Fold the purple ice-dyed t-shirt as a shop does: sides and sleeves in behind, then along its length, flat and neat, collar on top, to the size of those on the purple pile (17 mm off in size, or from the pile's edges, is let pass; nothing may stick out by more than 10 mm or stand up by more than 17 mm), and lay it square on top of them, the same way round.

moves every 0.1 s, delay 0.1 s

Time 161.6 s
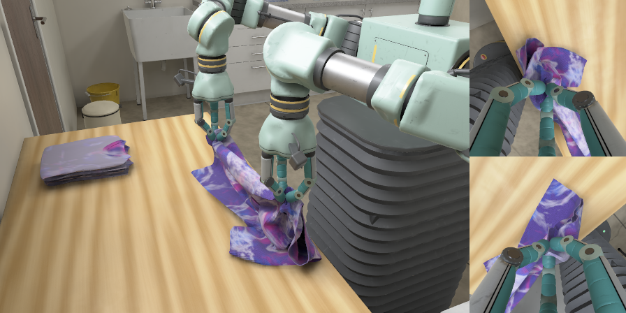C529 R487593443500600500584500554004t500495648i511505647m490508648e495530513 L520593383500600500416500446003t500505647i511494645m491493647e572539336

R481521488500500501500 L484521490
R481521489 L484521490
R481521488 L484521490
R481521488 L483521489
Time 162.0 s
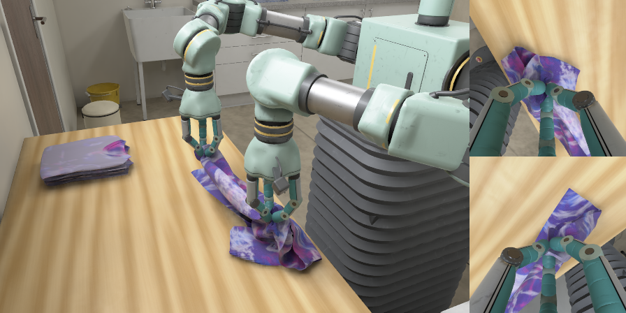C529 R480601439500600500584500554004t500495648i511505647m490508648e494535508 L514601379501600500416501446003t500505647i511494645m491493647e570544337

R482520488 L482520488
R482520489 L482520489
R483520490 L483519489
R484519491 L484519490
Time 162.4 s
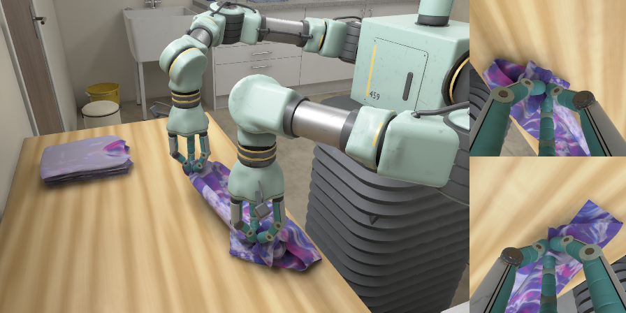C529 R473609434500600500584500554004t500495648i511505647m490508648e494541501 L508608375501600500416501446003t500505647i511494645m491493647e568548338

R485517491 L485517490
R487515492 L486516492
R489513493 L489513493
R493509496 L493508496
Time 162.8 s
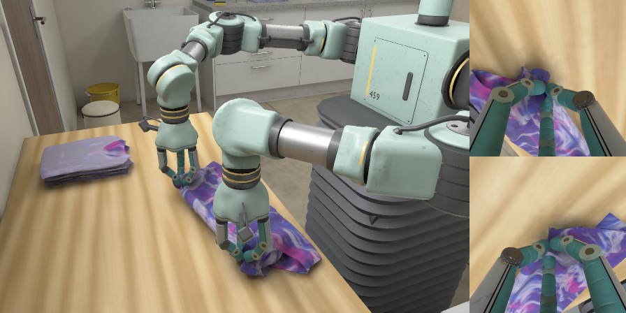C529 R467615431500600500584500554004t500495648i511505647m490508648e494546496 L502615371501600500416501446003t500505647i511494645m491493647e565552340

L497503499500500501500
hold
L501498501
hold
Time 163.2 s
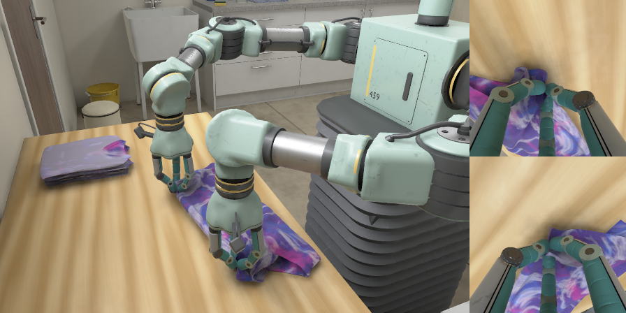C529 R465618429500600500584500554004t500495648i511505647m490508648e494547493 L500618370500600500416500446003t500505647i511494645m491493647e564553341

hold
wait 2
R499501500 L499501500
R497503499 L497503499
R496505497 L496505498
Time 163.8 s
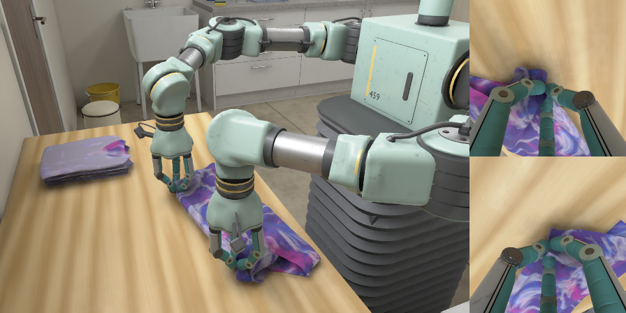C529 R465618429500600500584500554004t500495648i511505647m490508648e494548493 L500618370500600500416500446003t500505647i511494645m491493647e564553340

R496505497 L495505497
R496505497 L495505498
R496504498500500500500 L496505498
R497503499 L498503499
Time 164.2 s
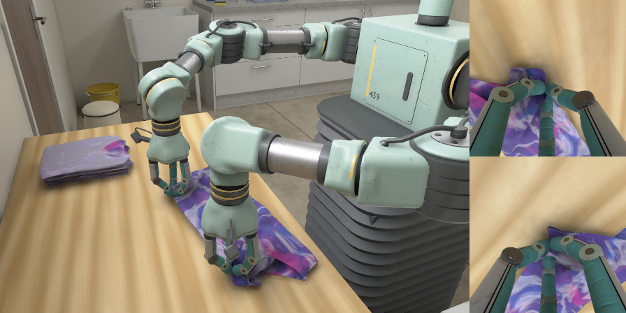C529 R463620428500600500584500554004t500495648i511505647m490508648e494549491 L497620369500600500416500446003t500505647i511494645m491493647e563555341

L500501499499500500500
hold
hold
hold
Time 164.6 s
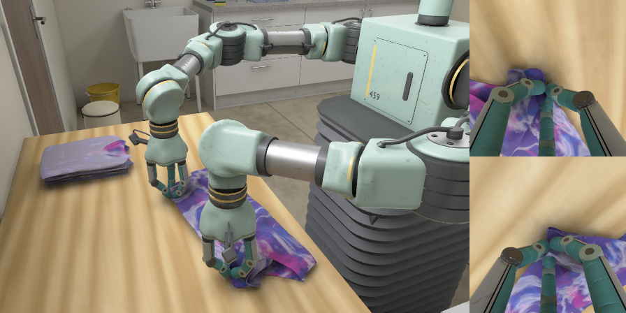C529 R462621427500600500584500554004t500495648i511505647m490508648e495550490 L497621368500600500416500446003t500505647i511494645m491493647e562555342

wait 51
L501499501
R501500501 L501500501
L501501501
hold
R501500501 L500501501
L500501501
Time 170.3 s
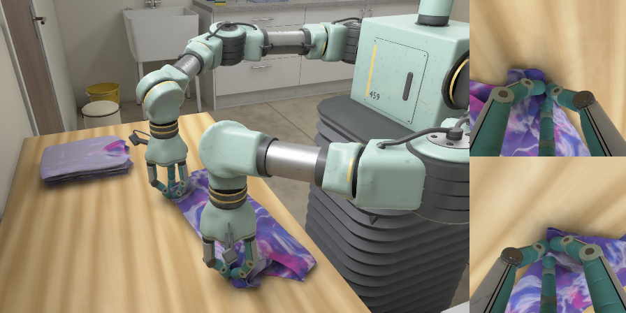C529 R462621427500600500584500554004t500495648i511505647m490508648e495550490 L497622368500600500416500446003t500505647i511494645m491493647e562555342

hold
R501500501 L501500501
L501500501
hold
R501500501
hold
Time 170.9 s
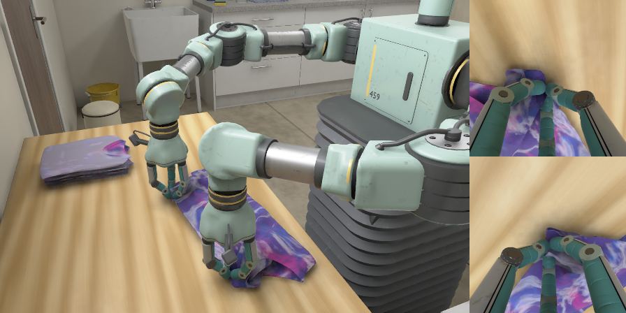C529 R462622427500600500584500554004t500495648i511505647m491508648e495551489 L497622368500600500416500446003t500505647i511494645m491493647e562556342

hold
Rm529481477
hold
Rt500524484i473485480 L501499500i476513483
R500499502t500514490i481490487m520486485 L501499499t500487490i484508489m519513485
R499499502t500490498i502502497m498499496 L501499498t500510498i503497498m498500496
R498499503t500471499i518511500m481509498 L501499497t500528499i517489501m481491499
R497499503t500473499i521515501m477512499 L501499497t500527500i521486503m477487501
R498499503t500477500i521513502m479512501 L501499497t500524501i519488503m478488502
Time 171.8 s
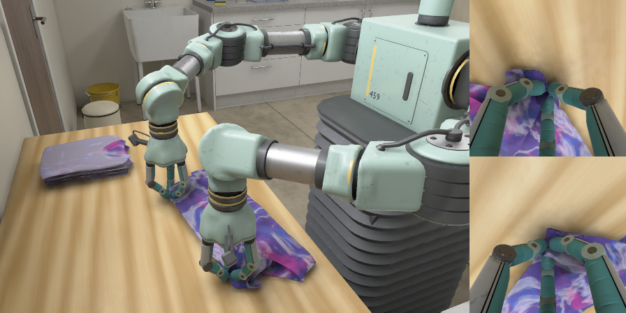C529 R462622428500600500584500554014t500485646i513507644m487507645e495551490 L497622368500600500416500446013t500514646i514492644m488493644e562556342

R498499503t500491500i510506501m490506501 L501498498t500510500i509494501m489494501
R498499502i503502500 L501498498i504498500m496498500
R498499502 L501499497
R498499502 L501500497t500499500
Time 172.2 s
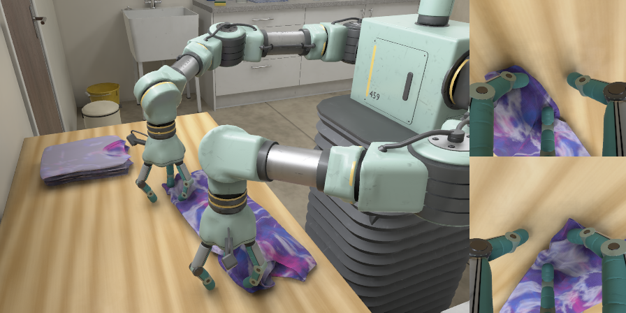C529 R460622428500600500584500554057t500463647i532518647m468518647e495551490 L497622366500600500416500446057t500537647i531482646m468482647e563556341

R498500503t500501500 L501500497i500501500m501500500
R498501503 L501501497
R498501503 L501501497
R498501503i500499500 L501501497
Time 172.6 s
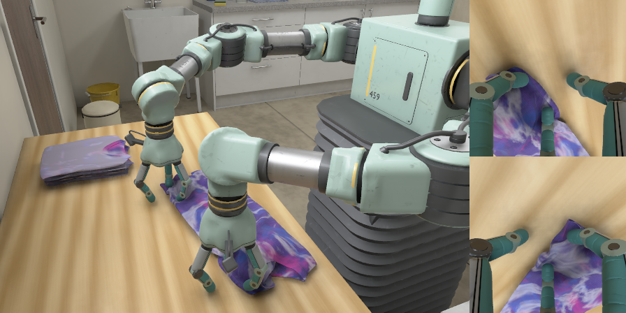C529 R459622429500600500584500554057t500464647i531519646m468519647e495551489 L497623365500600500416500446056t500536646i531482646m468481647e563556341

R497501502m501499500 L501501497m500501500
R497501502 L501501497i500500501
R497500502 L501501496
R497500503500500500500i502499501 L500500496i501500501
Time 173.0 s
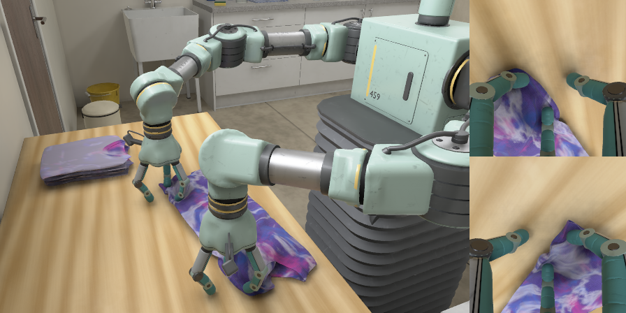C529 R458623429500600500584500554056t500464647i530518646m468519647e495552489 L497623364500600500416500446056t500536646i531482646m468482646e564556341

R497501503 L500501496
Rm501499500 Lm501501500
Rm502499500 Li503500500
R500500502i503500501 L501500500
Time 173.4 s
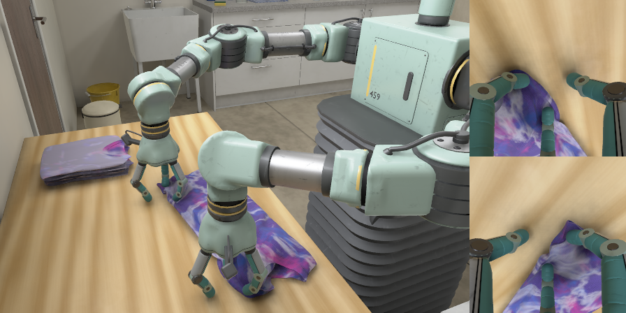C529 R457623430500600500584500554056t500464647i530518646m468518647e495552488 L497623363500600500416500446055t500536646i530482647m468482646e564556341

Lm501500500
hold
Ri504500501 Li503500501m502500500
hold
Rm501500499
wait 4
Ri504501501
R501498501m500501501 L501498501m501500501
R501487501 L501487501
R501476501 L501476502
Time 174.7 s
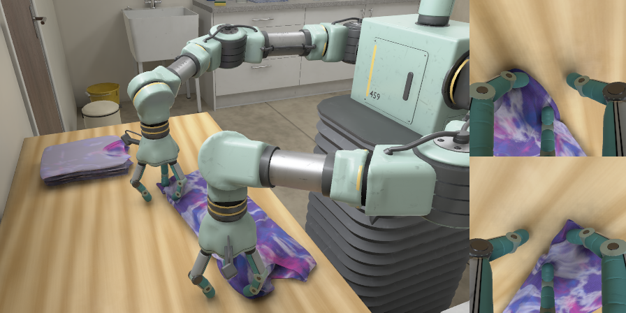C529 R457623430500600500584500554056t500464647i531518646m469518646e495552488 L497623362500600500416500446056t500536646i531482647m469482647e564556341

R504468501 L502468504i501500500
R508466500i498500500 L504466508i499500499m499500499
R511464499i497500499 L504464511
R511461497 L504461513
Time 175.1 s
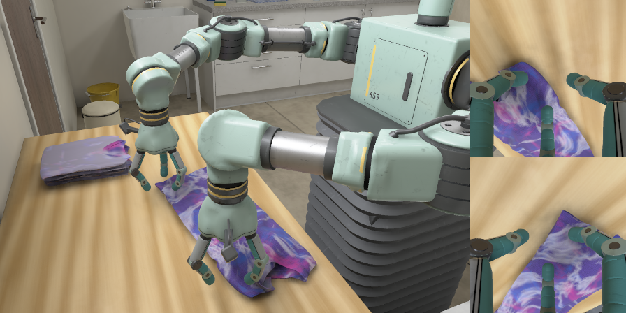C529 R458614430500600500584500554058t500464647i534519647m469519647e495546490 L497614363500600500416500446056t500536646i533482647m470482647e564550340

R512459497 L504459514i499500500
R512459497 L504459513
R512462498 L504462512501501499500
R510469498 L503468510
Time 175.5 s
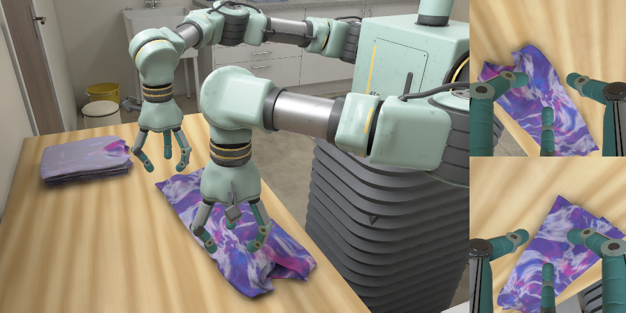C529 R461600428500600500584500554056t500464647i531518646m469519647e496537490 L498600367500600499416499446056t500536646i532482646m469482646e564542341

R506481499 L502480507
R503491500
hold
hold
